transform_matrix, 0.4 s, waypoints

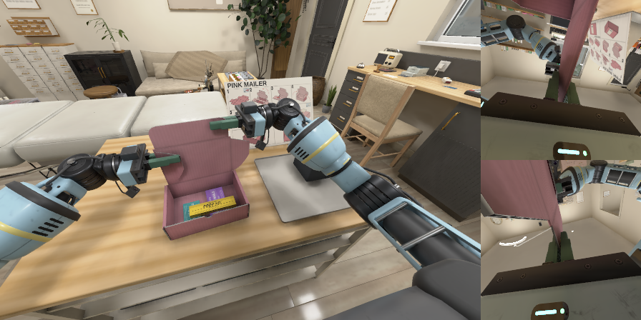R 594 -45 256, -7 100 2, -100 -7 0, 3. L 583 71 178, 6 -100 -1, 100 6 2, 10. Base. Head -14 41. Camera 210 -20 457, 74 -18 -65, -24 -97 0
right matrix: -0.006 -0.998 -0.069 0.594 0.015 -0.069 0.997 -0.045 -1.000 0.005 0.015 0.256; gripper: 0.003
left matrix: 0.015 0.998 0.061 0.583 0.011 0.060 -0.998 0.071 -1.000 0.015 -0.010 0.178; gripper: 0.010
base: 0.000 0.000 0.000
head: -0.244 0.708

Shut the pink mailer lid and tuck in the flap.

right matrix: -0.014 -0.997 -0.075 0.593 0.009 -0.076 0.997 -0.047 -1.000 0.013 0.010 0.254; gripper: 0.024
left matrix: 0.016 0.997 0.079 0.586 0.009 0.078 -0.997 0.071 -1.000 0.016 -0.008 0.178; gripper: 0.000
head: -0.242 0.707
